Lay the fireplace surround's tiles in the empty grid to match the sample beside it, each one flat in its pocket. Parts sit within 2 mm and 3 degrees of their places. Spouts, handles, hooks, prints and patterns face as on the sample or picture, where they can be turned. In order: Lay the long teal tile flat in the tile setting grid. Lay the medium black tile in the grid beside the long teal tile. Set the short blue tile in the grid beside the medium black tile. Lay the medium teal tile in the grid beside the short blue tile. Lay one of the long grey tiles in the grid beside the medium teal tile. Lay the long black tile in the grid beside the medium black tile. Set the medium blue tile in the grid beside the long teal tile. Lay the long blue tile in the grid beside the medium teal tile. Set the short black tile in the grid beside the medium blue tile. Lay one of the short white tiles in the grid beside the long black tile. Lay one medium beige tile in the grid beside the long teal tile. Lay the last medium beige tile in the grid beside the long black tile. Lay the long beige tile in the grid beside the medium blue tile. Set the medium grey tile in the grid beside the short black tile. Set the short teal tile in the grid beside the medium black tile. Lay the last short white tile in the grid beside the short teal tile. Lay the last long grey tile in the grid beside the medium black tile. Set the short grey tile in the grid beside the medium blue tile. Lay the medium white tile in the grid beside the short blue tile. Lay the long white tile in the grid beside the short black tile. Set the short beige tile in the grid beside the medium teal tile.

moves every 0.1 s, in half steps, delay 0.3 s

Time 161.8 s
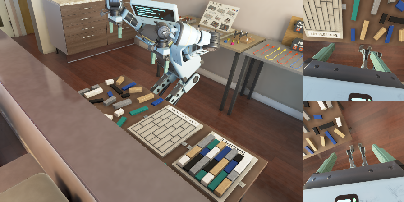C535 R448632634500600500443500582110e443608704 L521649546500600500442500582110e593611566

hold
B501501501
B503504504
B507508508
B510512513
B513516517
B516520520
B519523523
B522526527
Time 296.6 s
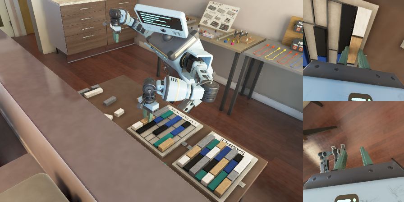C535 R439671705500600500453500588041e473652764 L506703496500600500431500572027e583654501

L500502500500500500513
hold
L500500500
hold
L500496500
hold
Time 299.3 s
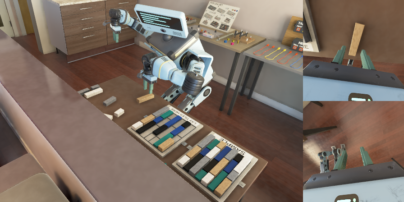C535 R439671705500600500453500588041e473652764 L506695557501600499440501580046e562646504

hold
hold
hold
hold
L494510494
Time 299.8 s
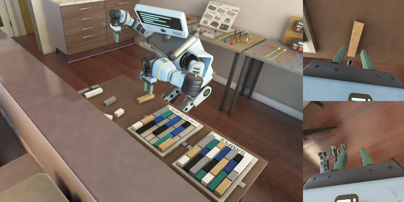C535 R439671705500600500453500588041e473652764 L506698558501600500440501580046e562648504

L487522489
L485532489
L487534491
L494528494
L498518496
hold
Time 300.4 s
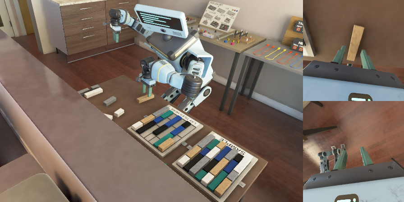C535 R439671705500600500453500588041e473652764 L504702556501600500440501580046e561650504

hold
L500500502500500500475
hold
L500500500
hold
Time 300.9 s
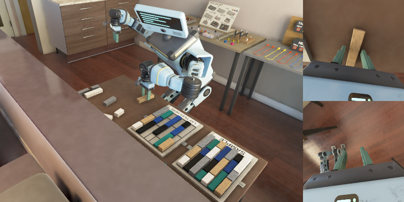C535 R439671705500600500453500588041e473652764 L503706555501600500440501580046e561652504

hold
L500500500500498500493
L500500500500498500504
L500500500500500500500
hold
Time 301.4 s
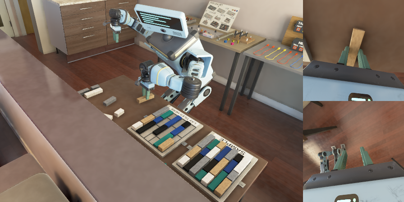C535 R439671705500600500453500588041e473652764 L503706555501600500440501580028e561652504

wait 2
L500480500
L500458498
Re498500500 L507436481e518468499
L515424461500498500500e538466497
L525438432500496500500e562486492
L534466411500496500500e578502490
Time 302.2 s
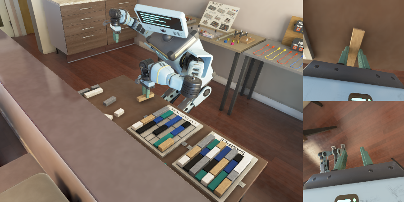C535 R439671705500600500453500588041e473652764 L503702555501600500440501580028e561650504

L537486399500496500500
L539494397498494500500
L539500395498494500500
L539500395498496500500
L539500395500496500500
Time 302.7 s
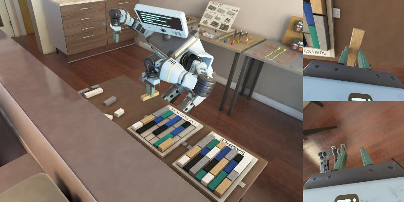C535 R439671705500600500453500588041e473652764 L511689533501600500437500578028e583649502

L539498395500494500500
L539498395498494500500
L539500397498494498500
L537502397
L535504399498496500500
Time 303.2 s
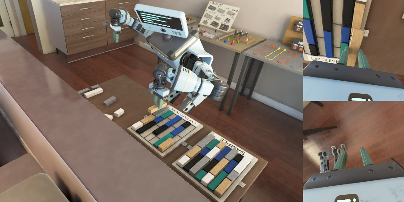C535 R439671705500600500453500588041e473652764 L521689507500600500434500575028e596653503

L530512416
L521516436498498500500
L511520463
L503522486
L500516498500500500500
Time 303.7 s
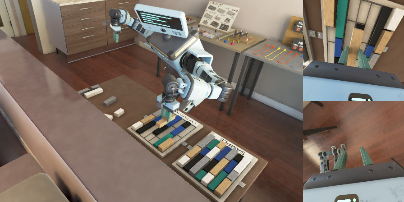C535 R439671705500600500453500588041e473652764 L531691480501600500431501572028e602655504

L498510502
hold
L500500500
hold
hold
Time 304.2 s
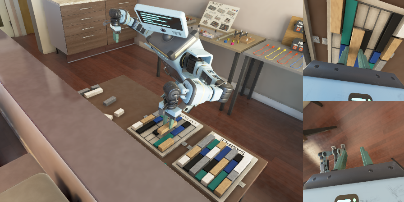C535 R439671705500600500453500588041e473652764 L532696475501600500431501572028e602656504

hold
L500510500
L500520502
L500522502
L500520500
L500518500
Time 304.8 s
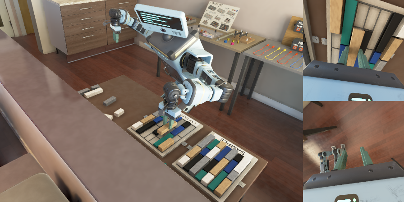C535 R439671705500600500453500588041e473652764 L532697475501600500431501572028e602656504

L498514500
L500512500
L500510500
hold
hold
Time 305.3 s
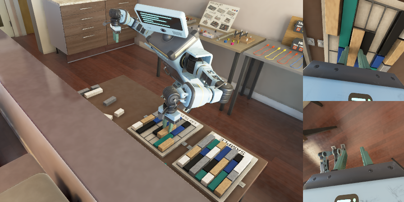C535 R439671705500600500453500588041e473652764 L532702476501600500431501572028e603657504

hold
L500504500500500500513
L500502500
L500500500
hold
hold
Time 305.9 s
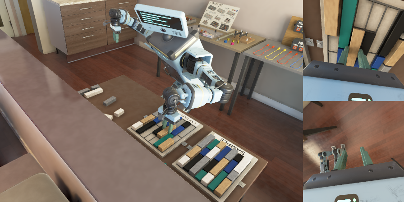C535 R439671705500600500453500588041e473652764 L532704476501600500431501572041e603657504

L500498500
hold
hold
L500482500
L496464504500500500506
L477450520
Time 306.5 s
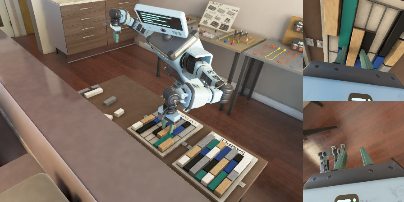C535 R439671705500600500453500588041e473652764 L532703476501600500431501572041e603657504

L454448535500498500500
L436464553500496500500
L422484564500496500500
L417496568500496500500e435488491
L415500568500494500500e429484493
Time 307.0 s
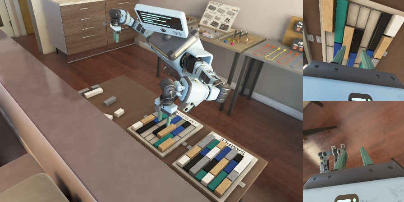C535 R439671705500600500453500588041e473652764 L525692481501600500430501571047e599656503

L417500568500494500500
L417500568500496500500
L417500568500496500500
L417500568502494500500
L417500566500494502500
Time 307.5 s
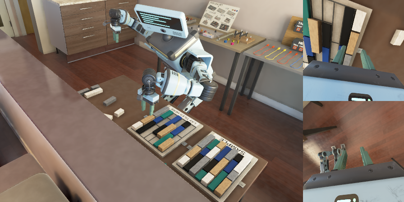C535 R439671705500600500453500588041e473652764 L503691500501600499427501568047e581653501

L415500566500494502500
L417500568500494500500e416490526
L417500568500496500500e416488532
Re502494502 L417498566500496502500e417490538
L417500568500494502500e417492544
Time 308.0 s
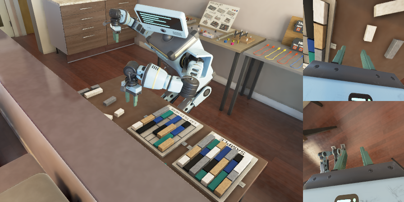C535 R439671705500600500453500588041e473652764 L480691518501600500423501564047e557652505

L419504568500494500500
L422510564500496500500
L434512553
L453520538
L474522522
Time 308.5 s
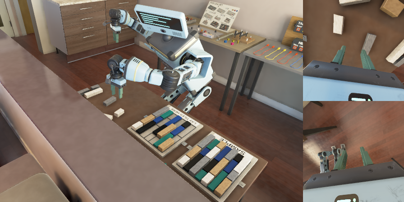C535 R439671705500600500453500588041e473652763 L458692537501600500420501560047e533649516

L487520511
L496516502
L498510500
L500506500
hold
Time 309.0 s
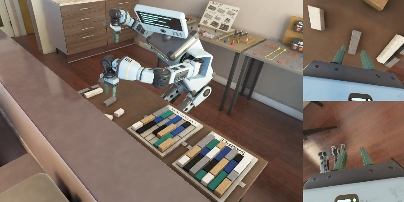C535 R439671705500600500453500588041e473652763 L448697544501600499420501560047e523652525

hold
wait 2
L498512494
L495524490
L493534490
L493534492e498508502
